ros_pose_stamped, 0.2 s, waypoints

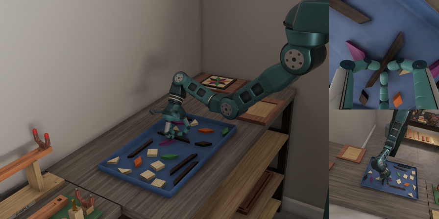R 577 -26 12, 0 0 -100, 0 -100 0, 20, tips 0 -19 137, 16 9 137, -16 9 138. Base. Camera -191 1090 791, 53 -73 -43, -82 -57 -5
pose: {position: {x: 0.5772, y: -0.0264, z: 0.0117}, orientation: {x: -1.000, y: 0.000, z: -0.002, w: 0.001}}
gripper: {position: 0.0200}
thumb: {thumb_x: 0.0000, thumb_y: -0.0190, thumb_z: 0.1374}
index: {index_x: 0.0156, index_y: 0.0090, index_z: 0.1374}
middle: {middle_x: -0.0155, middle_y: 0.0090, middle_z: 0.1377}
base: {forward: 0.0000, left: 0.0000, turn_left: 0.000}

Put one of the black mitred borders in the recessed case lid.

pose: {position: {x: 0.5772, y: -0.0263, z: 0.0107}, orientation: {x: -1.000, y: 0.000, z: -0.002, w: 0.000}}
gripper: {position: 0.0160}
thumb: {thumb_x: 0.0000, thumb_y: -0.0181, thumb_z: 0.1356}
index: {index_x: 0.0141, index_y: 0.0083, index_z: 0.1355}
middle: {middle_x: -0.0134, middle_y: 0.0077, middle_z: 0.1349}
base: {forward: -0.0001, left: 0.0000, turn_left: 0.000}
